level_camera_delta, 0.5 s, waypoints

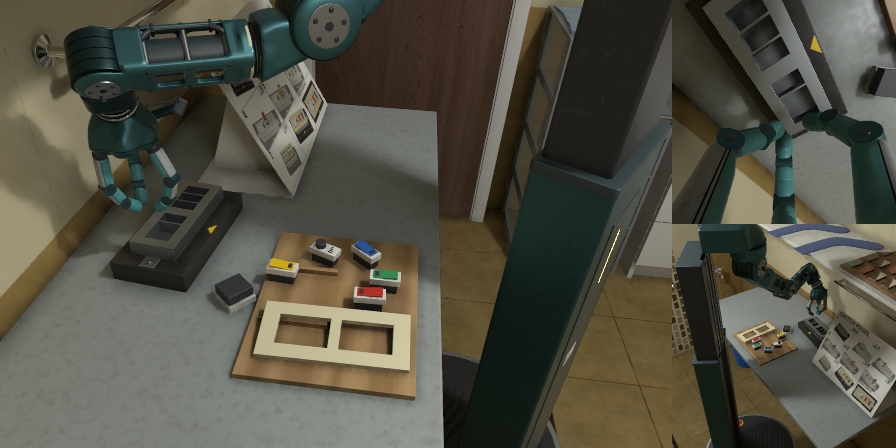R -279 460 684, 2 100 0, 28 0 -96, 15, tips 0 -9 152, 26 15 151, -8 4 153. Base. Camera 572, 1 59 81, 100 -2 0

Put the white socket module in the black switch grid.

R540495479487520512499t500501500i500499500m501500500
